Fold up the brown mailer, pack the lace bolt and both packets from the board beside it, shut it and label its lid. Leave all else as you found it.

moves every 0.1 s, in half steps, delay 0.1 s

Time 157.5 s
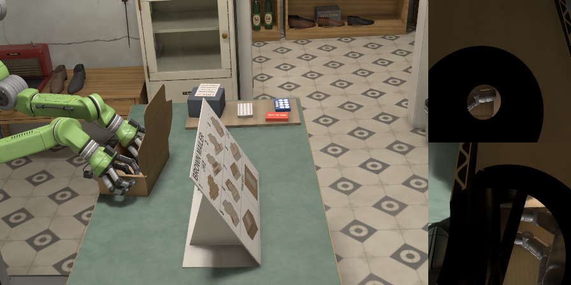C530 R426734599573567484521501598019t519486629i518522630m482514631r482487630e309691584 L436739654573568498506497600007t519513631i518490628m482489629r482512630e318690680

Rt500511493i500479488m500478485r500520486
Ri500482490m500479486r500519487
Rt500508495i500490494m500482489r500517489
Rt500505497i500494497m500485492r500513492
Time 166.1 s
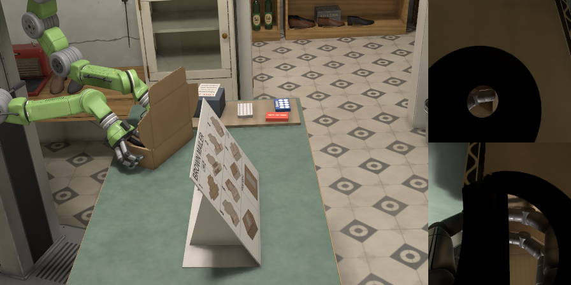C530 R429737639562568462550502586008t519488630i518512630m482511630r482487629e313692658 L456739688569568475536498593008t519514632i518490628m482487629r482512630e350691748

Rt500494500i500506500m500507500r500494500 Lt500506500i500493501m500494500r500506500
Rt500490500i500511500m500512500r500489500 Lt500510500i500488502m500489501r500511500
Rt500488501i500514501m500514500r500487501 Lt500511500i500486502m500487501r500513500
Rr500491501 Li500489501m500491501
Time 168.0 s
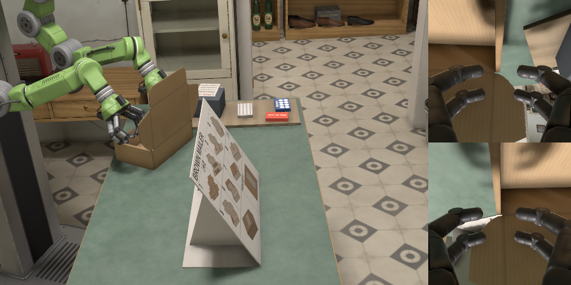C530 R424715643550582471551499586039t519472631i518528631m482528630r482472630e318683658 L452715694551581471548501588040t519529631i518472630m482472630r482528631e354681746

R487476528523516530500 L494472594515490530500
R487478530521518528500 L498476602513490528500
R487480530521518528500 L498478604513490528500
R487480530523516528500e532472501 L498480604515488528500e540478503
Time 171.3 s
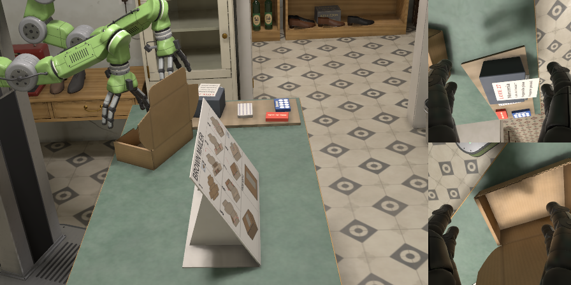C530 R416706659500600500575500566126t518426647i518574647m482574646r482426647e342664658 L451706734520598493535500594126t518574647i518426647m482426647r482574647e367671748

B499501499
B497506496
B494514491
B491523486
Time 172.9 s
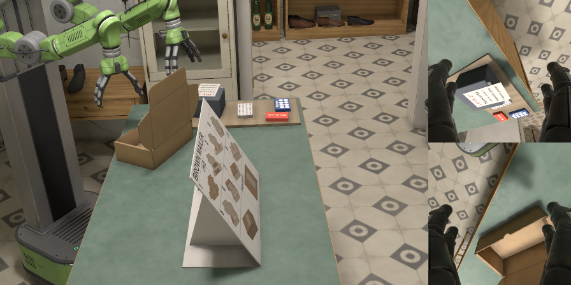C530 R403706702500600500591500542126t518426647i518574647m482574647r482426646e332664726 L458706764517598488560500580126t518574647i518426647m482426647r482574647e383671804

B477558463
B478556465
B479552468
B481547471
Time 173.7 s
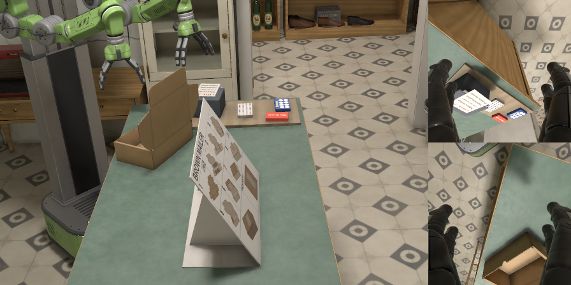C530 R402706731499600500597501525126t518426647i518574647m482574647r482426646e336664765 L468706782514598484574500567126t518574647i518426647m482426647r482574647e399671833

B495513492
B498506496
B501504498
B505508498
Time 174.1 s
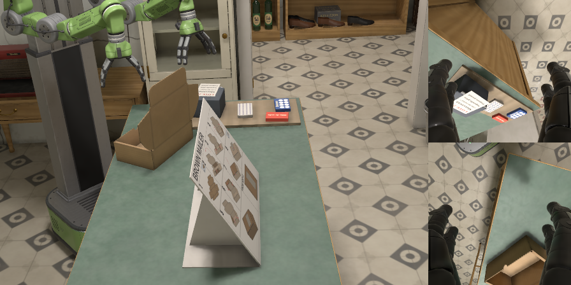C530 R402706734500600500597500523126t518426647i518574647m482574647r482426646e337664768 L469706783514598484575500566126t518574647i518426647m482426647r482574647e401671835

B510515496
B514522493
B518528491
B522533489
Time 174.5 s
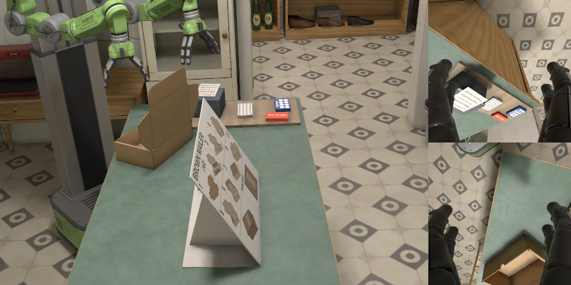C530 R408706733500600500598500521126t518426647i518574647m482574647r482426646e346664770 L476706782514598484576499565126t518574647i518426647m482426647r482574647e412671835

B526538487
B529543485
B531547484
B533551483
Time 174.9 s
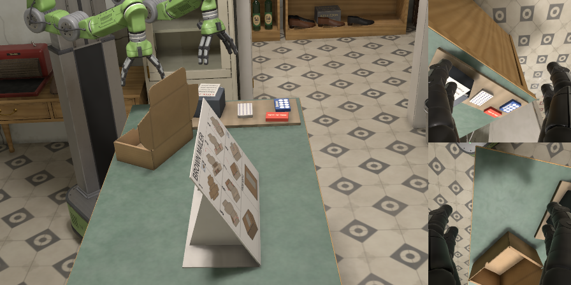C530 R426706733500600500599500517126t518426647i518574647m482574647r482426646e365664772 L495706779513598484579500561126t518574647i518426647m482426647r482574647e434671835

B536554483
B538557482
B538558481
B539559480
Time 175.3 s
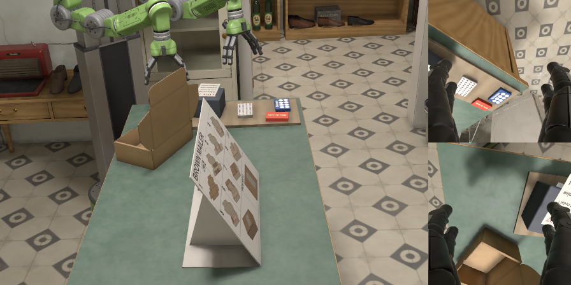C530 R449706732500600500599500512126t518426647i518574647m482574647r482426646e391664774 L521706774512598483582500557126t518574647i518426647m482426647r482574647e463671833

B539559480
B539559481
L496498500 B538557481
B537556481
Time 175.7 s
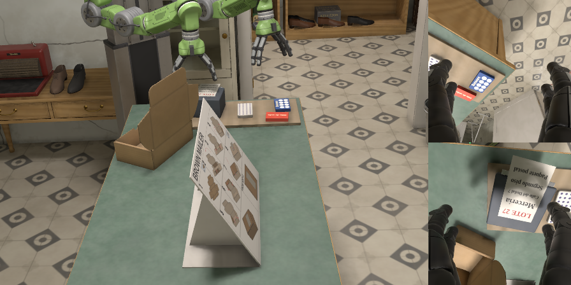C530 R474706729500600500600500506126t518426647i518574647m482574647r482426646e418664774 L548706767511598482585500552126t518574647i518426647m482426647r482574647e493671829

B536554482
B534550484
B531546485
B527541486
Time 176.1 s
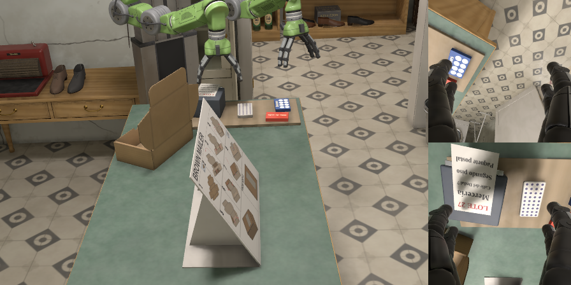C530 R496706725499600500600501501126t518426647i518574647m482574647r482426646e442664773 L572706759510598482588500547126t518574647i518426647m482426647r482574647e520671824

B524537488
B520531490
B517526491
B513519493
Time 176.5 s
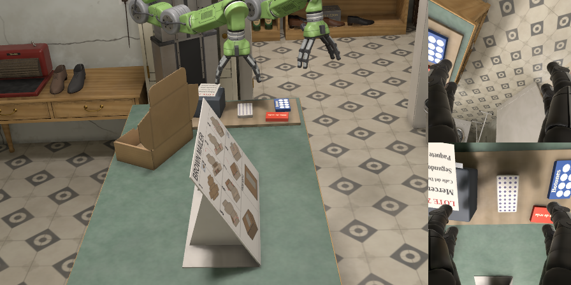C530 R510706722499600500600501497126t518426647i518574647m482574647r482426646e456664772 L587706753509598481590500544126t518574647i518426647m482426647r482574647e536671820

B508513496
B504507498
hold
hold
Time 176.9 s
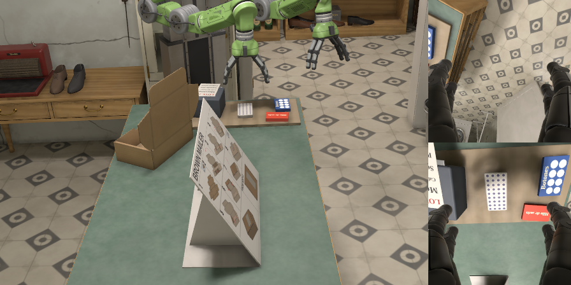C530 R515706720499600500600501496126t518426647i518574647m482574647r482426646e460664772 L592706751509598481590500543126t518574647i518426647m482426647r482574647e540671819

hold
hold
hold
R498532504t500504500i500497500m500497500r500504500 Lt500496500i500504500m500503500r500496500
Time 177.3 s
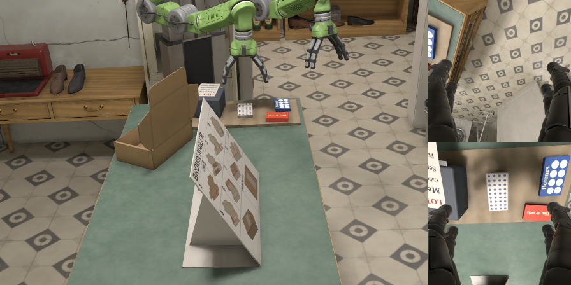C530 R514706721500600500600500496126t518426647i518574647m482574647r482426646e460664772 L591706751509598481590500543126t518574647i518426647m482426647r482574647e540671819

R492562508t500509500i500491500m500491500r500509500 Lt500491500i500509500m500509500r500491500
R488572510t500512500i500488500m500489500r500512500 Lt500489500i500511500m500512500r500489500
R486566508t500510500i500489500m500489500r500511500 Lt500491499i500510499m500511499r500489499
R490542506500502498500t500507500i500496500m500496500r500504500 Lt500493499i500510499m500511499r500490499
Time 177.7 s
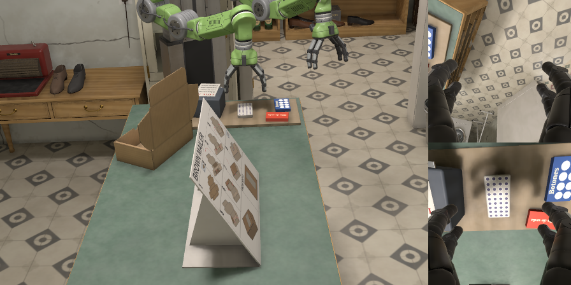C530 R513719722499600500600501496110t518437647i518563647m482563647r482437647e458673774 L592706751509598481590500543111t518563647i518436647m482437647r482563647e540671819

Rt500504500i500496500m500497500r500504500 Lt500494500i500511500m500511500r500489500
Rt500498500i500499500m500499500r500502500 Lt500494500i500512500m500513500r500488500
Rt500501501i500487501m500487501r500514501 Lt500494500i500512500m500513500r500488500
Rt500499500i500499500m500499500r500501500 Lt500493500i500512500m500512500r500488500
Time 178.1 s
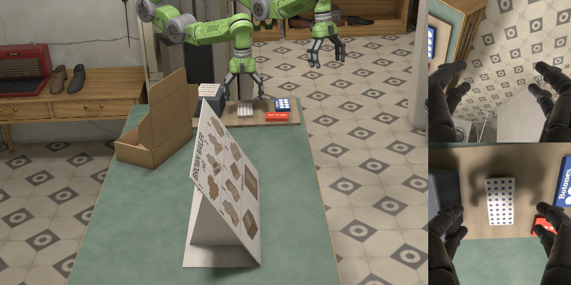C530 R512722722500600500600500495102t518441647i518558647m482559647r482442647e457674774 L591706751509598481590500543089t518555647i518450647m482452646r482549647e540671819

Rt500503500i500496500m500497500r500504500 Lt500492500i500512500m500512500r500488500
Rt500501499i500504499m500503499r500495499 L496498502t500491500i500512500m500512500r500488500
R496498502 Lt500491500i500512500m500512500r500488500
Lt500491500i500512500m500512500r500488500
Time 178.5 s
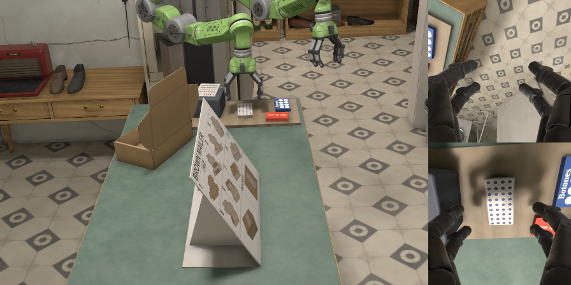C530 R512722722500600500600500495096t518443647i518555647m482555647r482446647e457674775 L591706751509598481590500543064t518545647i518465647m482466646r482535647e540671819

R498498502 L498498502t500489500i500511500m500505500r500490500
Lt500488500i500505500m500505500r500495500
Lt500488500i500503500m500503500r500497500
Lt500498499i500505499m500505499r500495499
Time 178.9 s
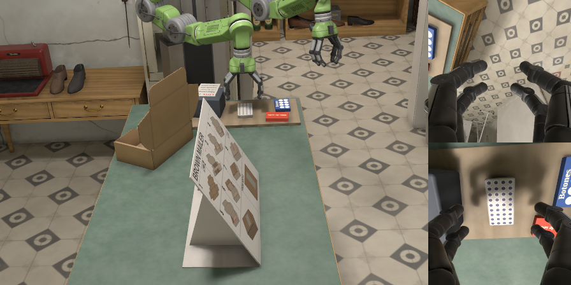C530 R512722722500600500600500495098t518443647i518557647m482556647r482444646e457674775 L591706751509598481590500543039t518531647i518475647m482475647r482524647e540671819

Lt500490497i500518495m500518495r500482495
Lt500495500i500501500m500500501r500500501
R498514502500498500500t500508500i500494500m500495500r500506500 Lt500492499i500507498m500507498r500493498
R500544502500496500500t500513500i500489500m500489500r500512500 Lt500501501i500491502m500492502r500509502
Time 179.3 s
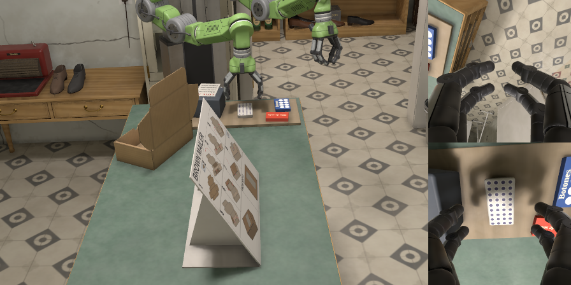C530 R512722722500600500600500495097t518443647i518556647m482556647r482444646e457674775 L591706751509598481590500543022t518522646i518484645m482483645r482516645e540671819

R500560504t500512500i500488500m500488500r500513500
R498556502i500488500m500488500r500513500
R498542502t500503500i500488500m500488500r500512500
R498526502t500503500i500488500m500488500r500512500
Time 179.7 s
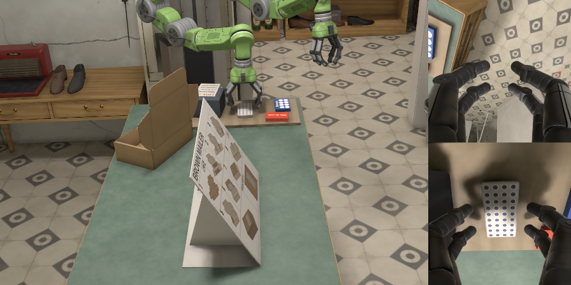C530 R512734723499600501600501497070t518456647i518542647m482542647r482459646e456679775 L591706751509598481590500543029t518523646i518478646m482478646r482522646e540671819

R498512502t500505500i500490500m500490500r500505500
R498504502t500509500i500495500m500495500r500505500
Rt500501500i500499500m500498500r500502500
Rt500501500i500494499m500493499r500508499
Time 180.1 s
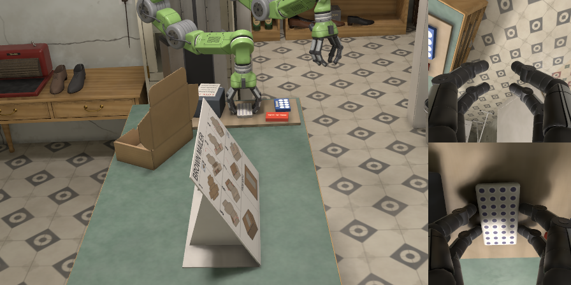C530 R512737723500600500600500497054t518464647i518534647m482534647r482465647e456680775 L591706751509598481590500543030t518523646i518477646m482478646r482523646e540671819

Rt500505499i500487497m500487497r500514497
Rt500510498i500482496m500482496r500519496
hold
Rt500507499
Rr500519496
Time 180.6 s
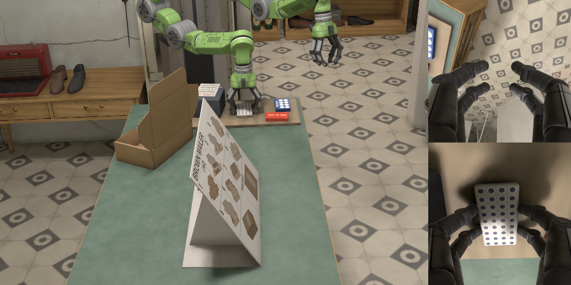C530 R512737723500600500600500497051t518464646i518532646m482533646r482466646e456680776 L591706751509598481590500543030t518523646i518477646m482478646r482523646e540671819

hold
R498500500
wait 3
R498494500
R498482500
R498460502
R498438502
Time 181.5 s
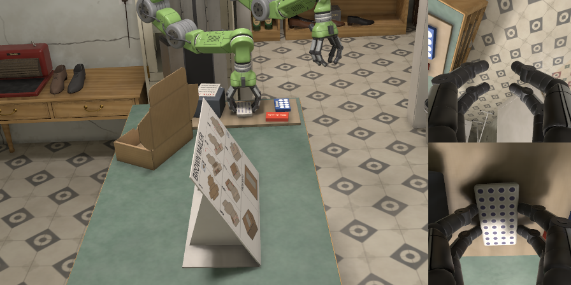C530 R512733723500600500600500497051t518464646i518531646m482532646r482466646e456678775 L591706751509598481590500543030t518523646i518477646m482478646r482523646e540671819

R500442502
R498470502
hold
hold
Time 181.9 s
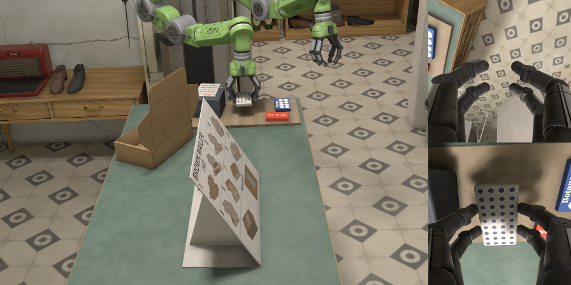C530 R512725723500600500600500497051t518464646i518531646m482532646r482466646e457675775 L591706751509598481590500543030t518523646i518477646m482478646r482523646e540671819

R500498500
R498474500
R494428502
R480412500498492502500e498466498
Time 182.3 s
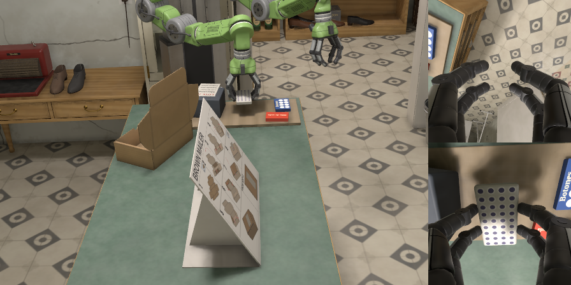C530 R512718723500600500600500497051t518464646i518531646m482532646r482466646e457671775 L591706751509598481590500543030t518523646i518477646m482478646r482523646e540671819

R458432501498476504500
R440456499496462506500
R430474497496450508500
R422488495496444510500
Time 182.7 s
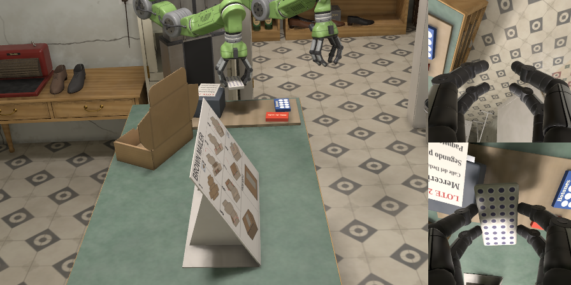C530 R500707722497600497597503523051t518464646i518531646m482532646r482466646e452669778 L591706751509598481590500543030t518523646i518477646m482478646r482523646e540671819

R416494496496442510500
R412496496494440510500
R414496492494440510500
R412498484496448508500e472518523 L498498502
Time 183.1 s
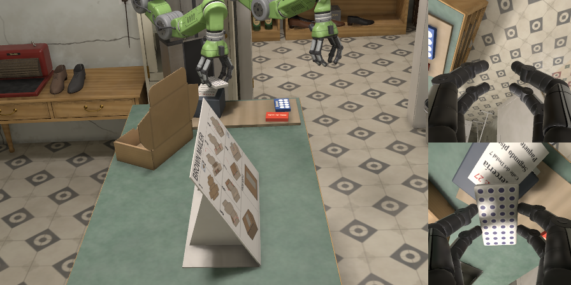C530 R482706720494599490578511562051t518464646i518531646m482532646r482466646e444674784 L591706751509598481590500543030t518523646i518477646m482478646r482523646e540671819

R407500472498458508500e478508516
R405502458500466506500e486502504
R407504446500472506500e494502486
R413506434502478504500e499504466
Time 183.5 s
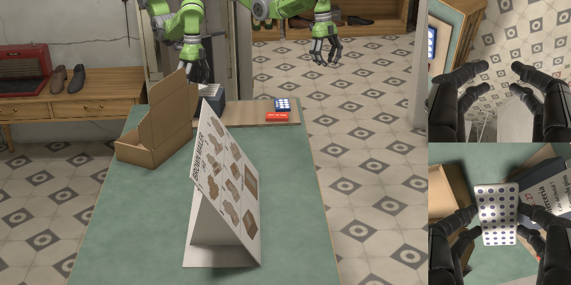C530 R463706711493599488558513580051t518464646i518531646m482532646r482466646e441675784 L591706751509598481590500543030t518523646i518477646m482478646r482523646e540671819

R421510423504482502500e501498448
R428512417504488500500e499490434
R436516411506496498500e495484422
R442520407508500496500
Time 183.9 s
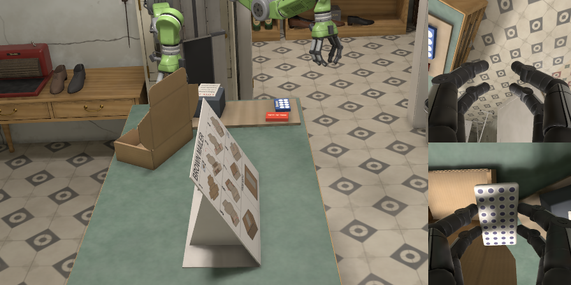C530 R447710694495600493550508586051t518464646i518531646m482532646r482466646e440673770 L591706751509598481590500543030t518523646i518477646m482478646r482523646e540671819

R446522405508500494500
R452536411506500496500
R461556423504500496500
R475578446
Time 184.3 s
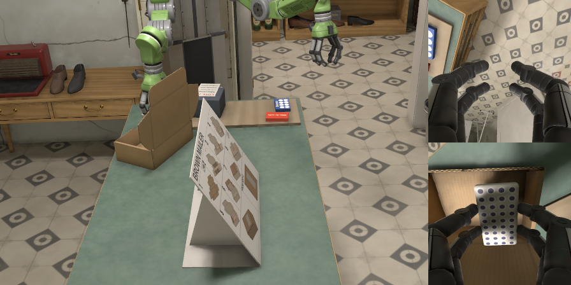C530 R437719675500600501550499586051t518464646i518531646m482532646r482466646e437671750 L591706751509598481590500543030t518523646i518477646m482478646r482523646e540671819

R492596474
R500588496
R502560504
R502536502
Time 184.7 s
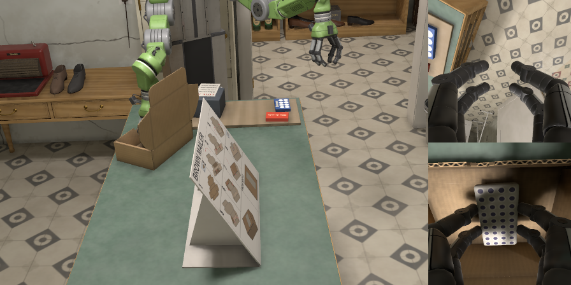C530 R436736671500600501550499586051t518464646i518531646m482532646r482466646e437677748 L591706751509598481590500543030t518523646i518477646m482478646r482523646e540671819

R502522502
R500512502
hold
hold
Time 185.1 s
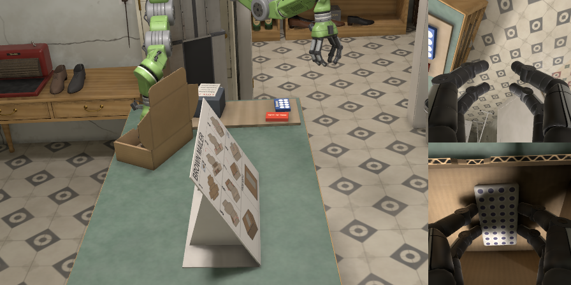C530 R436739671500600500550500586051t518464646i518531646m482532646r482466646e437679748 L591706751509598481590500543030t518523646i518477646m482478646r482523646e540671819

hold
R500504502t500506499i500489498m500488498r500514498
Rt500502500i500496500m500496500r500505500
Rt500499500i500501500m500501500r500499500
Rt500499500i500501500m500501500r500499500
Rt500498500i500502500m500502500r500498500
R500502504t500498500i500502500m500502500r500498500
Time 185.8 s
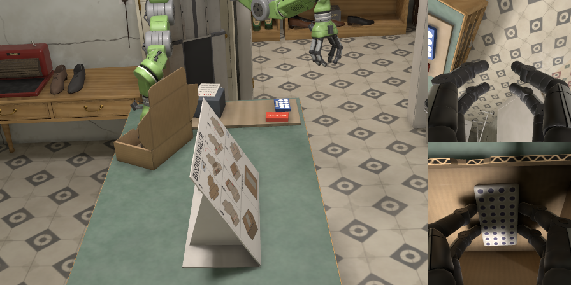C530 R436739671500600500550501586055t518462646i518533646m482534646r482464647e437679748 L591706751509598481590500543030t518523646i518477646m482478646r482523646e540671819

Rt500495500i500507500m500508500r500494500
Rt500490500i500516500m500516500r500488500
Rt500485500i500524499m500523499r500480499
Rt500486500i500527498m500526498r500481499
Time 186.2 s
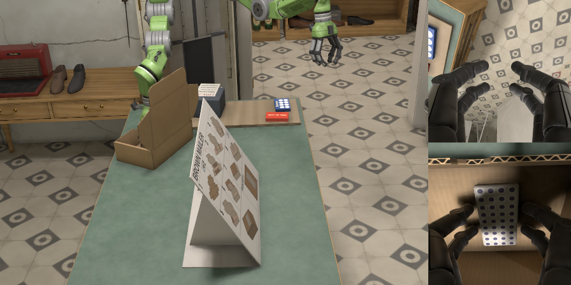C530 R436739671500600500550500586079t518452647i518547646m482547646r482452647e437679748 L591706751509598481590500543030t518523646i518477646m482478646r482523646e540671819

Rt500492500i500522498m500521498r500491500
Ri500511499m500510499r500498500
Ri500496501m500496501
Ri500491502m500491502
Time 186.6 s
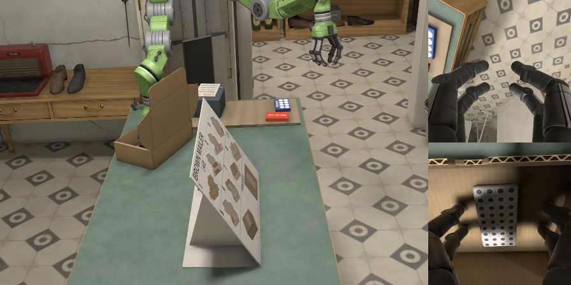C530 R436740671500600500550501586106t518444647i518565645m482565645r482442646e437679749 L591706751509598481590500543030t518523646i518477646m482478646r482523646e540671819

R500492502i500491501r500501500
R498452502i500495501m500495501r500501501
R498410506
R504394518r500501500
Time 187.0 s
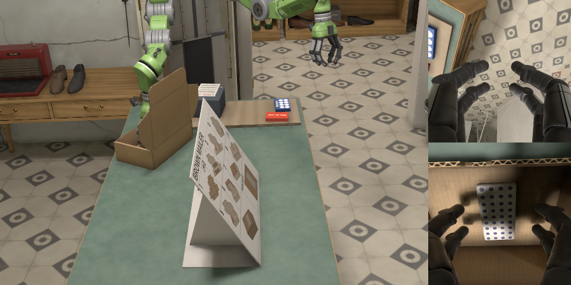C530 R436730671500600499551501586097t518444647i518557647m482557647r482443647e437676749 L591706751509598481590500543030t518523646i518477646m482478646r482523646e540671819

R513400534
R525420560496500502500
R539442581492500506500
R548460593492500506500
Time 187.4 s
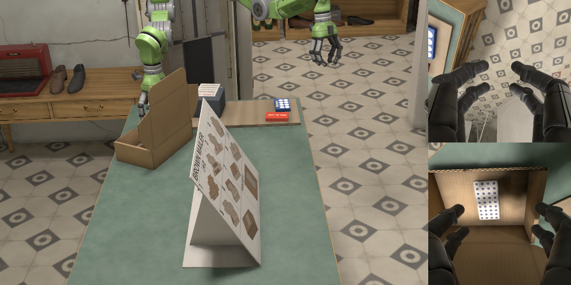C530 R441713683497600495551506586097t518444647i518557647m482557647r482444647e439672760 L591706751509598481590500543030t518523646i518477646m482478646r482523646e540671819

R552472597492500506500
R558480595494502504500
R564482591494504504500e503502580
R570486583496510502500e501502562
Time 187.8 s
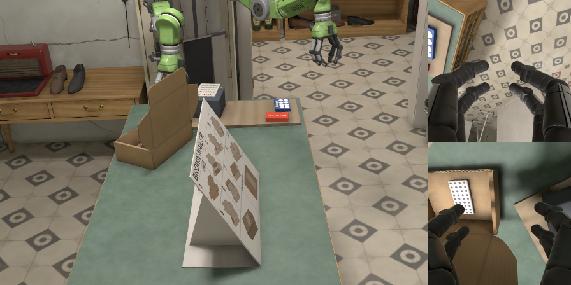C530 R453707703493599488552514584097t518444647i518557647m482557647r482444646e441673780 L591706751509598481590500543030t518523646i518477646m482478646r482523646e540671819

R579490577500518498500e501498544
R587494566502524496500e502494526
R593498558502526496500e508494508
R601500546502528494500e518494490
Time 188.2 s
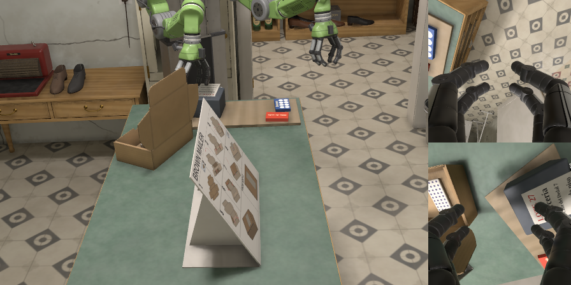C530 R472706717492599487565515575097t518444647i518557647m482557647r482444646e441673787 L591706751509598481590500543030t518523646i518477646m482478646r482523646e540671819

R605500536504532494500e530490475
R606500526506536494500e541486465
R610502520506538492500
R610502516504538492500
